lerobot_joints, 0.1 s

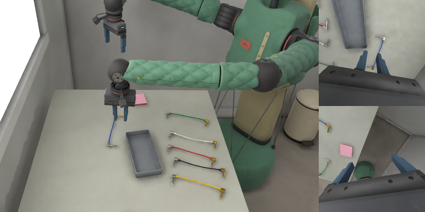R joints 112 58 -97 102 -77 99 -136, 758 -369 222, 0 0 -100, 0 -100 0, 110. L joints 102 11 -102 58 105 -88 92, 984 -31 125, 0 0 -100, 73 -69 0, 26. Torso joints 493. Camera 1549 729 930, -56 -55 -62, -73 68 6
{"right_j1.pos": 111.5, "right_j2.pos": 58.0, "right_j3.pos": -96.9, "right_j4.pos": 101.8, "right_j5.pos": -76.9, "right_j6.pos": 98.5, "right_j7.pos": -135.9, "right_grip.pos": 100, "left_j1.pos": 102.2, "left_j2.pos": 10.5, "left_j3.pos": -101.8, "left_j4.pos": 57.8, "left_j5.pos": 105.0, "left_j6.pos": -87.9, "left_j7.pos": 92.3, "left_grip.pos": 24, "t1.pos": 492.7}

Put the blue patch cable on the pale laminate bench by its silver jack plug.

{"done": true}
